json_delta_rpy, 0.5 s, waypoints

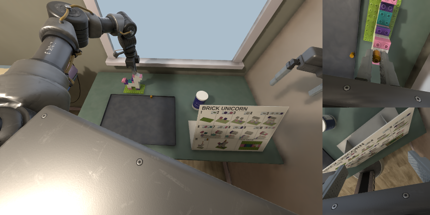R 543 -287 427, 0 0 -100, 0 -100 0, 110. L 615 432 190, 0 0 -100, 95 31 0, 14. Head 23 58. Camera 113 26 735, 48 20 -85, 39 -92 0

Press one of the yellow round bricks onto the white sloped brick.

{"right": {"position": {"x": -0.1, "y": 0.5, "z": 0.2}}, "left": {"position": {"x": -0.4, "y": -1.1, "z": -8.4}, "grip": 0.10}}
